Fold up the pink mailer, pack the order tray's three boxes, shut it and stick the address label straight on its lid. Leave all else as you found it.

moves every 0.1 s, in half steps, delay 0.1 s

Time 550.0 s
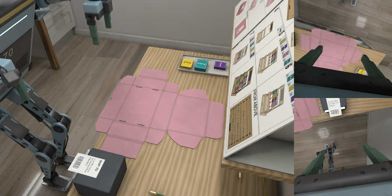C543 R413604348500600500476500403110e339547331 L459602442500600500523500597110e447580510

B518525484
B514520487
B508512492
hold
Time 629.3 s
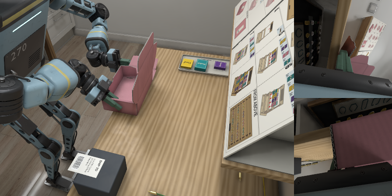C543 R469661409574563478529499596009e406596353 L479662486593499464503401510000e425640578

L505458440455530525500e516478504
L486470434450524526500e512504487
R500502504498496500500 L474478432448518528500e507520475
L473484438452514528500e503526472
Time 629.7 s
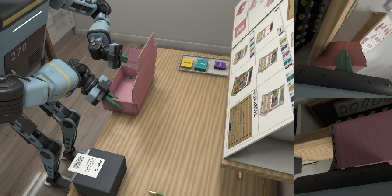C543 R469661409574563478528500596009e406596353 L477656474587501451523411539000e427639576

L497486455468510518500e509516477
L523490475485504508500e514504482
L540490485494496503500
L544490485496492503500
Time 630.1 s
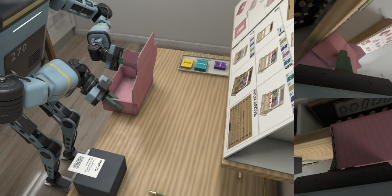C543 R469661409574563477529500596009e407596353 L480653467585501448532421552000e430641571

L542492485496488503500
L540492487498484502500
L525498491511486495500
L509500493524490489500e515500476
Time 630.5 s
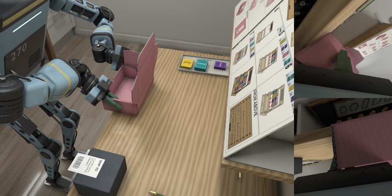C543 R469661409574563477529500596009e407596354 L488652465590501456527421554000e433643564

L499504496532492486500e515496480
L499504494534492484512
L499506496534490486500
L498506498534488488536
